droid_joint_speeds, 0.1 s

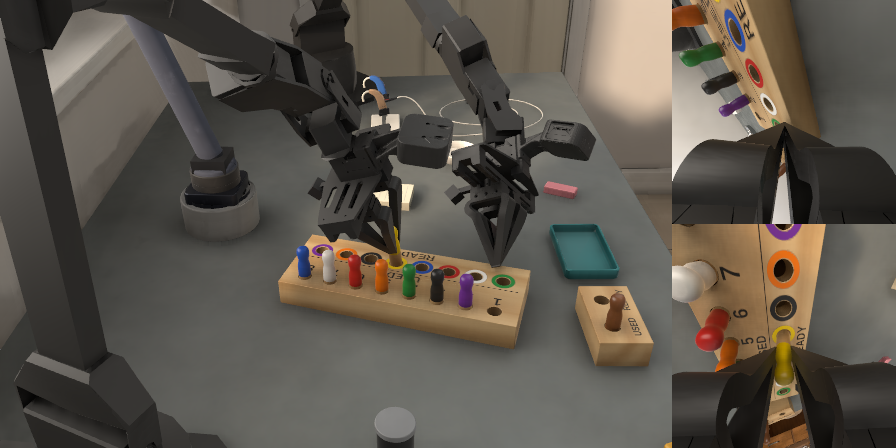R joints 72 4 121 -28 42 102, 240 -130 65, 38 16 -91, 15 96 23, 12. L joints 56 43 77 71 27 -30, 355 -117 42, 4 -82 -57, 50 51 -70, 0. Camera 294 -779 494, -15 84 -53, 99 14 -5

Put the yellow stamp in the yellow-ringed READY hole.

[0.02, 0.25, -0.41, 0.20, 0.55, -0.31, 0.96, 0.00, 0.00, 0.00, 0.00, 0.00, 0.00, 1.00]
